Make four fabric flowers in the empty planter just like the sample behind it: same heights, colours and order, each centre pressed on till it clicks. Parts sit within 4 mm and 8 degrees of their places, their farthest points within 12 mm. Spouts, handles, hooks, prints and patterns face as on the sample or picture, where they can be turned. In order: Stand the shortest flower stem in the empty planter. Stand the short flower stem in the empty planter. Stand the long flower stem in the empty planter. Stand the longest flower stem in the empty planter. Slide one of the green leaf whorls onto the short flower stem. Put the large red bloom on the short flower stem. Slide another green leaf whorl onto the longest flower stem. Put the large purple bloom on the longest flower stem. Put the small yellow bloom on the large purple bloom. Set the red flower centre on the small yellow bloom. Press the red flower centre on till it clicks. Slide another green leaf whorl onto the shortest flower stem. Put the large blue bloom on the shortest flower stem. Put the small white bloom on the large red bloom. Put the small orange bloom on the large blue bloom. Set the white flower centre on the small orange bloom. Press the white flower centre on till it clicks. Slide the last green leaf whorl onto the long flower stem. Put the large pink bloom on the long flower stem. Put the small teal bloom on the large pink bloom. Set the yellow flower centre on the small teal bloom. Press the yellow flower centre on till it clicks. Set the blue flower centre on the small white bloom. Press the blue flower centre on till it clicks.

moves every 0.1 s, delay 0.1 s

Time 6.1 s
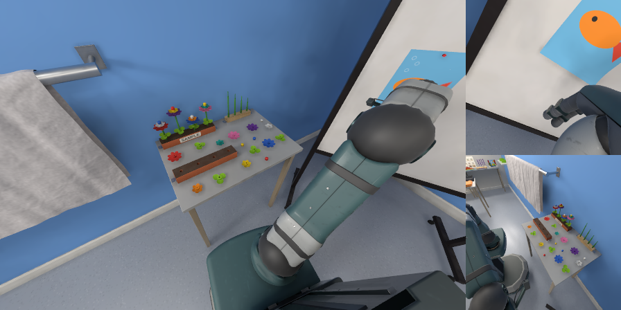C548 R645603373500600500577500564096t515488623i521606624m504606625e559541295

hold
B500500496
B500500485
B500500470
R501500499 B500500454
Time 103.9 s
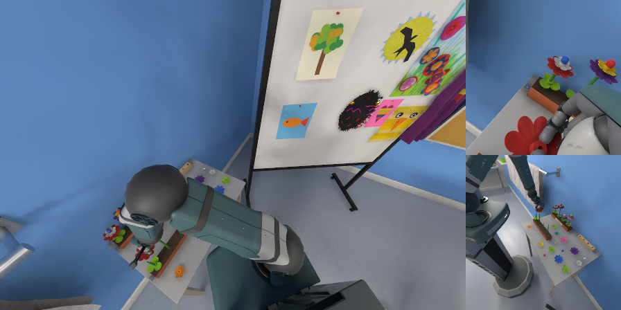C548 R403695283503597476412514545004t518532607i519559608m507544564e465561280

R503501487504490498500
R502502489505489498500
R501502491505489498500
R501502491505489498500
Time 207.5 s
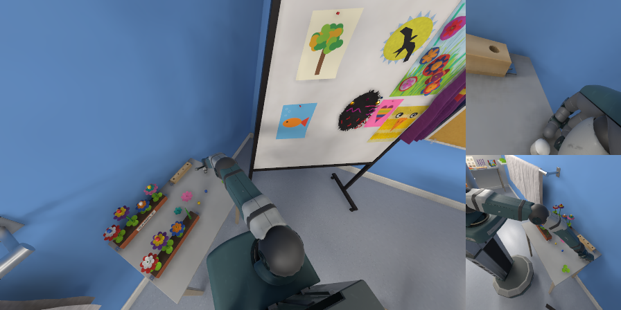C548 R443740428487599496472500596014t517527606i518568607m506543574e491629345

Rt500505500i500496500
hold
Ri500496500
Ri500495500
hold
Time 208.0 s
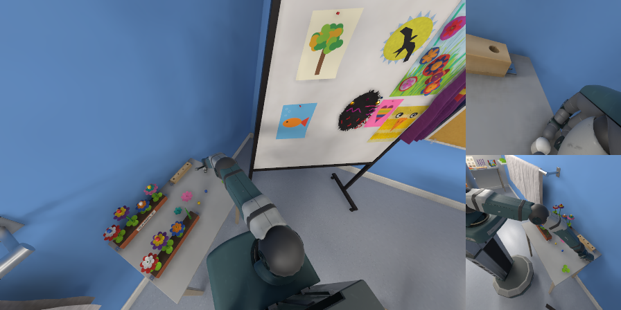C548 R443740428487599496472500596007t517531606i518564607m506543574e491629345

Rt500501500i500495500
Rt500499500i500500499
Rt500501499i500498499m500500498
Rt501504498i501497498m500500497
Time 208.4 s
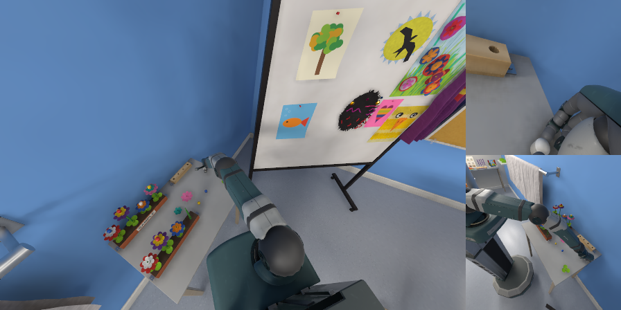C548 R443740428487599496472500596007t517531606i518561608m506543574e491629345

Ri501496498m500500497
R500499500t501505498i501495498m500500497
R500494499i501494498m500500497
R499487497t500505498m500500497
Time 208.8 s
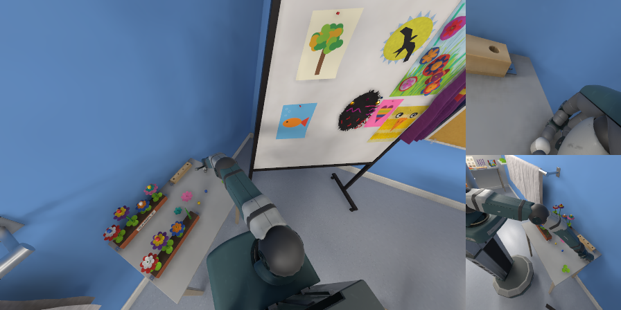C548 R443740428487599496472500596005t518532606i518561607m506544570e491629345

R497478487500499500500m500500497
R496472474500497500500m500500497
R494467462500496500500m500500497
R492466455500495500500
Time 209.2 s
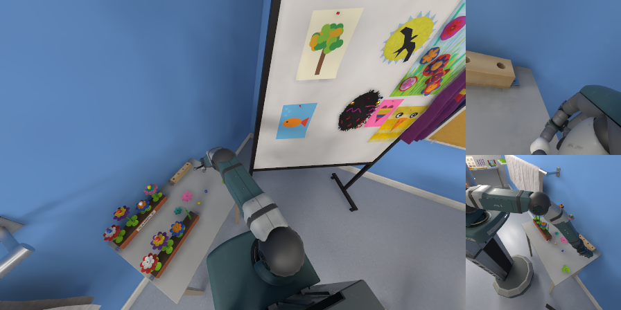C548 R442731421487599496469500595004t518533606i518561608m506544567e489616345

R491467451499495500500m500500497
R491469449499494499500
R491470449499494499500
R491471448499493500500m500501499
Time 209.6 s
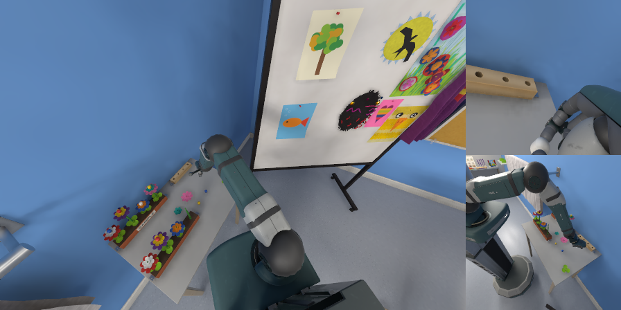C548 R439718401487599495462499593004t518533606i518561608m506544563e485594340

R490472447499493500500
R490474447499493500500
R490475446499492500500
R490476445500491500500
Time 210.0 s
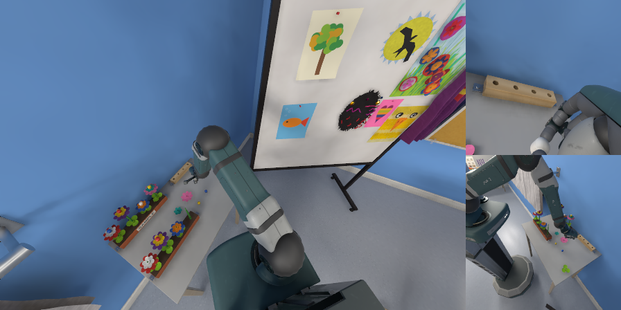C548 R436706380487599494454500589005t518533606i518561608m506544563e483577330

R491477445499491500500
R490479444499491500500
R490481443499490500500
R490483442499489499500
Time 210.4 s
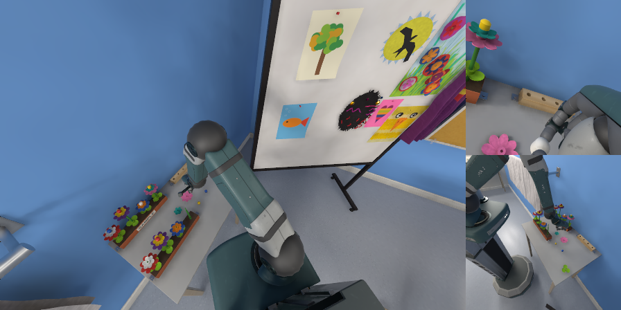C548 R432697358488599493443499582005t518533606i518561608m506545563e482565319

R490486442499489500500
R490489441500488500500
R491494440500487500500
R491501441499487500500
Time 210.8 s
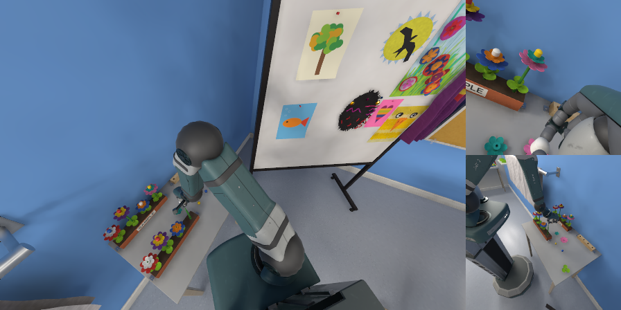C548 R429692335490599491430499572005t518533606i518561608m506545563e480557307

R492512447499489500500
R493522457499490500500
R495526472
R497522486499497500500
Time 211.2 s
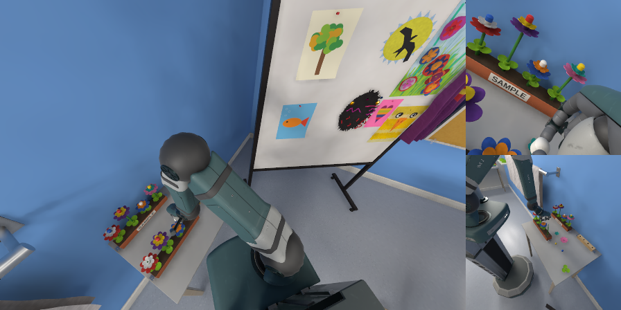C548 R427697316492599489420500561005t518533606i518561608m506545563e474558299

R499513495
hold
hold
hold
R498503498500499500500
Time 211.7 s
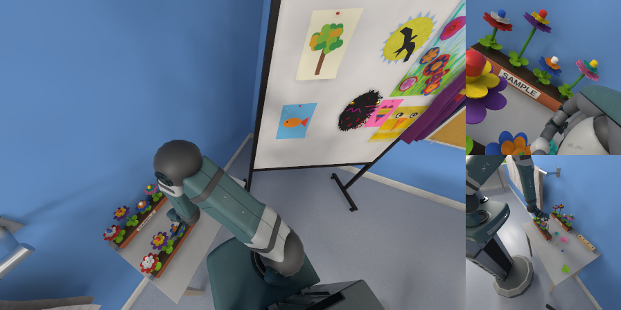C548 R427702314492599489420500560005t518533606i518561608m506545563e469563299

R497506496501498501500
R497508495501498501500
R498509496
R499507498
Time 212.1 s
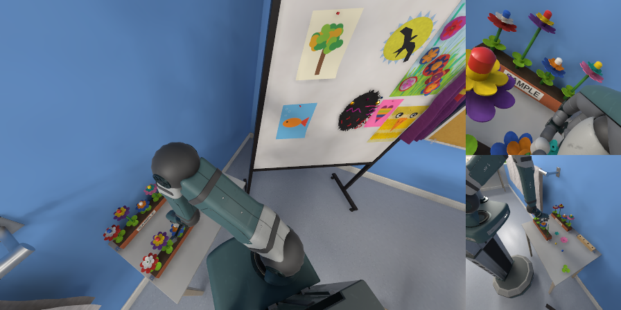C548 R426704313491599490419499558005t518533606i518561608m506545563e467565299

R500505500
R500504500
R500504500
R500504500
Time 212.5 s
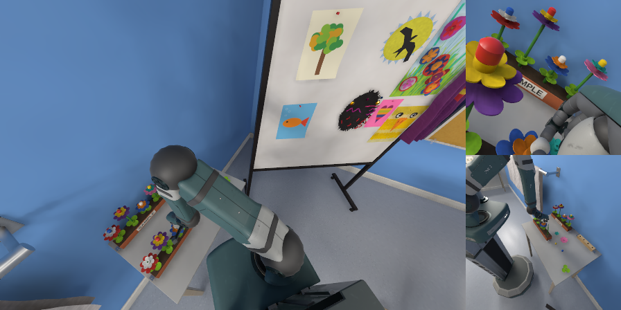C548 R425707312491599489418499558005t518533606i518561608m506545563e466568300

R500504500
hold
hold
hold
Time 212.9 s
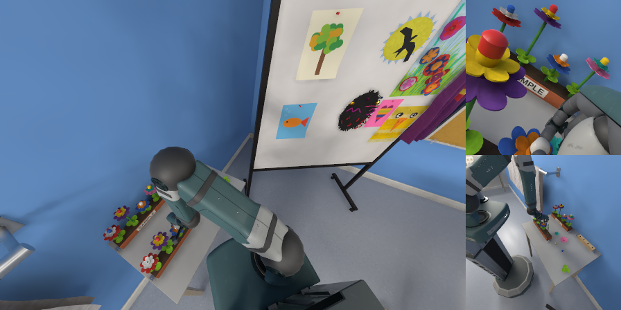C548 R425708312491599489418499558005t518533606i518561608m506545563e465569300

Rt500502499i500497498
Rt500499500i500499500
Rt500498500i500502500
Rt500498500i500502500
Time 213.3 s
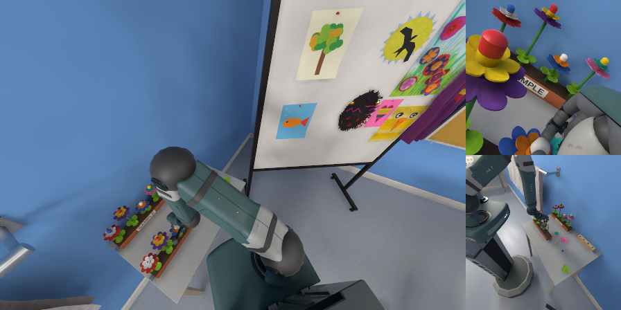C548 R425708312491599489418499558006t518532606i518561608m506545563e465569300

hold
hold
R500498500
R500496499
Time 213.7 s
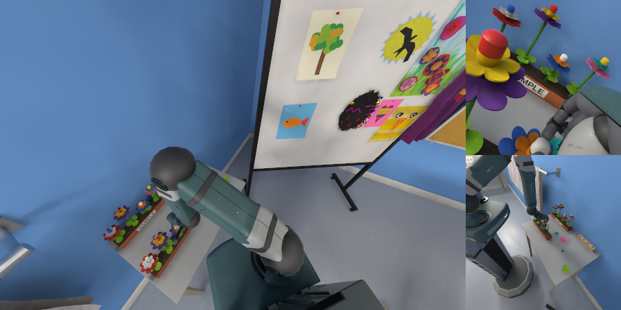C548 R425708312491599489418499558008t518530606i518563608m506545563e465569300

R500494499
R500493499499500499500m500499502
R500494500m500499506
R500496500m500498507
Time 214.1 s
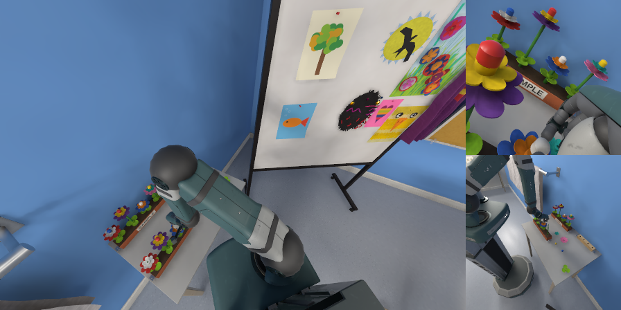C548 R425705312492599489418500558008t518530606i518563608m506544564e466567299

R500499500i500501500m500499507
Rm500500506
Rm500501504
Rm500501503
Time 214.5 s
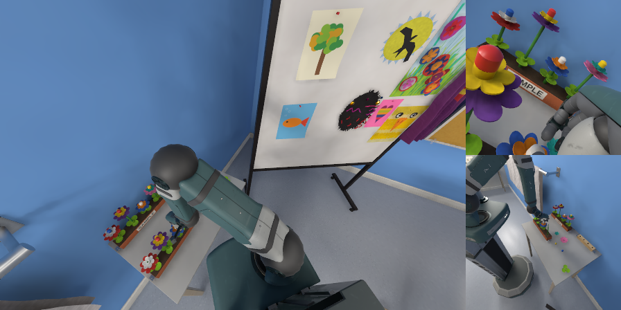C548 R425705312492599489418500558008t518530606i518564608m506543572e466566299

Rt500503500i500496500
Rt500505500i500495500
Ri500495500
Ri501495500
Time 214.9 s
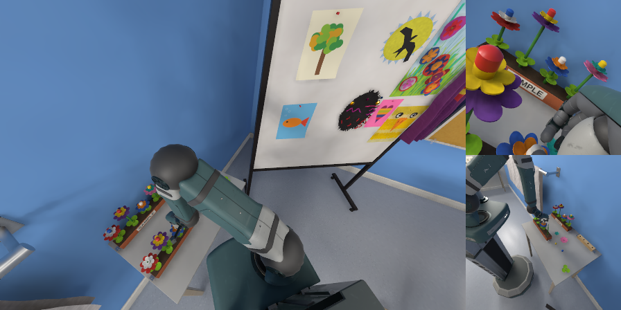C548 R425705312492599489418500558003t518534606i518561608m506543574e466566299

Ri501495500
Rt500501500i501495500
Rt500496500i500495500
Rt500499500i500499499
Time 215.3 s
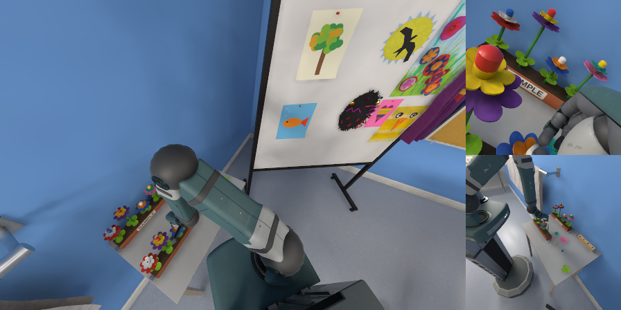C548 R425705312492599489418500558000t518536606i519555608m506543574e466566299

Rt501507496i501493495m500500498
Rt500504500i500497499m500500501
Rt500504501i500498501m500500501
Rt500502502m500500501
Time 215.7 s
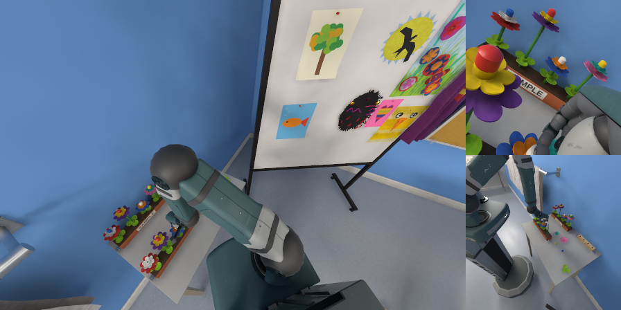C548 R425705312492599489418500558000t518538606i519551607m506543574e466566299

Rt500503501
R500501500t500504500
R500502500t500506496i501493496m500500499
R501505500t501506496m500500497
R502507500t500501499i500497499
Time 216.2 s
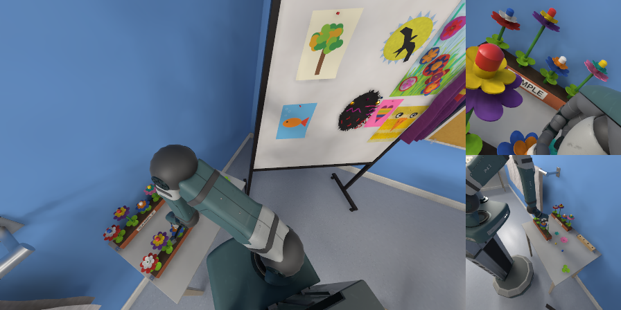C548 R425706312492599489418500558000t518541606i519551608m506543574e466566299

R502510499i500498499m500500497
R503514499t500501500m500500497
R503516498t501508496i502492496m500500497
R503516498t502517491i503485491m500500497
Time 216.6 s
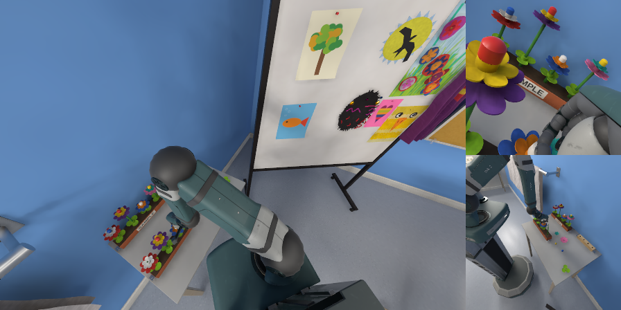C548 R425707312491599489419499558000t518540604i520551605m507543570e465568300

Rt504523486i505479486m500500497
Rt504523487m500500497
R501511499m500500497
R501507500t500500503i500500503m500500508
